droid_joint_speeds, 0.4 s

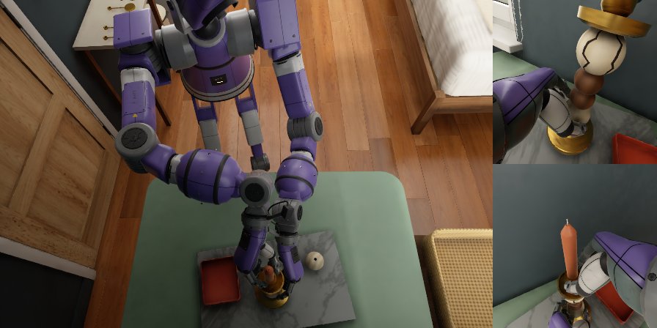R joints 116 8 -94 72 -137 82 -44, 691 20 1037, 47 32 -82, 57 -82 0, 12, tips 16 27 125, 15 65 125, 7 44 71, -10 40 63. L joints 62 11 -34 73 12 -45 78, 691 25 862, 34 -63 -70, -88 -47 0, 29, tips 14 -18 124, 16 -78 125, 7 -45 63, -10 -43 56. Torso joints 436. Base. Camera 813 16 1828, -48 1 -88, 19 98 -9

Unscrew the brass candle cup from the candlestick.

[0.01, 0.52, 0.00, -0.01, 0.92, -1.44, -1.96, 1.00, 0.000, 0.000, 0.000, 0.000, 0.000, 0.000, 0.000, 0.000, -0.008, 0.000, 0.001, -0.009, 0.00, 0.00, 0.00, 0.01, 0.00, -0.01, 0.00, 0.85, 0.000, 0.000, 0.000, 0.000, 0.000, 0.000, 0.000, 0.000, 0.000, 0.000, 0.000, 0.000, -0.003, 0.000, 0.000, 0.000]
